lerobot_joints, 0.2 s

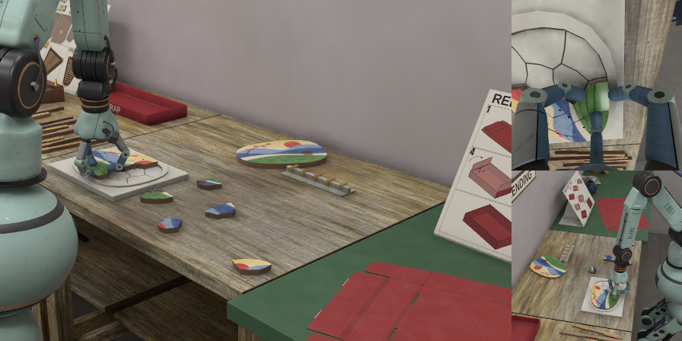R joints -34 28 136 -8 7 -103, 260 211 27, 1 8 -100, -81 58 4, 37, tips 0 -27 133, 22 14 133, -23 13 133. Torso joints 277. Base. Camera -548 -1307 660, 60 72 -35, 77 -64 1
{"j1.pos": -33.8, "j2.pos": 27.7, "j3.pos": 135.7, "j4.pos": -7.7, "j5.pos": 7.0, "j6.pos": -103.4, "grip.pos": 26, "thumb_x.pos": 0.0, "thumb_y.pos": -26.8, "thumb_z.pos": 132.5, "index_x.pos": 22.4, "index_y.pos": 13.6, "index_z.pos": 132.5, "middle_x.pos": -23.3, "middle_y.pos": 13.1, "middle_z.pos": 132.7, "t1.pos": 276.6, "forward.pos": 0.0, "left.pos": 0.0, "turn_left.pos": 0.0}

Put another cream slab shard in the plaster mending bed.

{"j1.pos": -33.8, "j2.pos": 27.7, "j3.pos": 135.7, "j4.pos": -7.8, "j5.pos": 7.0, "j6.pos": -103.3, "grip.pos": 16, "thumb_x.pos": 0.0, "thumb_y.pos": -20.8, "thumb_z.pos": 129.5, "index_x.pos": 15.4, "index_y.pos": 9.5, "index_z.pos": 129.5, "middle_x.pos": -16.3, "middle_y.pos": 9.1, "middle_z.pos": 129.7, "t1.pos": 276.6, "forward.pos": 0.0, "left.pos": 0.0, "turn_left.pos": 0.0}
